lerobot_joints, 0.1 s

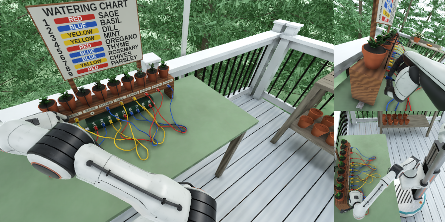R joints -41 53 54 -88 118 103, 701 284 130, 34 -21 -92, -3 -98 21, 1, tips 21 50 154, 26 80 157, 9 64 89, -14 61 80, -31 59 72. Torso joints 471. Base. Head -33 44. Camera 11 114 721, 61 -39 -69, -54 -84 0
{"j1.pos": -40.9, "j2.pos": 53.3, "j3.pos": 54.0, "j4.pos": -87.6, "j5.pos": 118.4, "j6.pos": 102.7, "grip.pos": 0, "thumb_x.pos": 21.3, "thumb_y.pos": 50.2, "thumb_z.pos": 154.4, "index_x.pos": 25.8, "index_y.pos": 80.1, "index_z.pos": 157.1, "middle_x.pos": 9.4, "middle_y.pos": 64.0, "middle_z.pos": 88.5, "ring_x.pos": -13.9, "ring_y.pos": 61.3, "ring_z.pos": 79.9, "little_x.pos": -31.3, "little_y.pos": 59.3, "little_z.pos": 71.9, "t1.pos": 470.7, "forward.pos": 0.0, "left.pos": 0.0, "turn_left.pos": 0.0, "pan.pos": -32.7, "tilt.pos": 43.9}

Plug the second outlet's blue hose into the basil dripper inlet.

{"j1.pos": -41.7, "j2.pos": 50.5, "j3.pos": 59.6, "j4.pos": -86.5, "j5.pos": 114.6, "j6.pos": 108.0, "grip.pos": 4, "thumb_x.pos": 21.3, "thumb_y.pos": 46.2, "thumb_z.pos": 154.4, "index_x.pos": 24.8, "index_y.pos": 84.1, "index_z.pos": 157.1, "middle_x.pos": 9.3, "middle_y.pos": 64.8, "middle_z.pos": 88.2, "ring_x.pos": -14.0, "ring_y.pos": 61.3, "ring_z.pos": 80.1, "little_x.pos": -30.7, "little_y.pos": 59.5, "little_z.pos": 72.5, "t1.pos": 470.7, "forward.pos": -0.1, "left.pos": 0.0, "turn_left.pos": 0.0, "pan.pos": -32.7, "tilt.pos": 44.0}
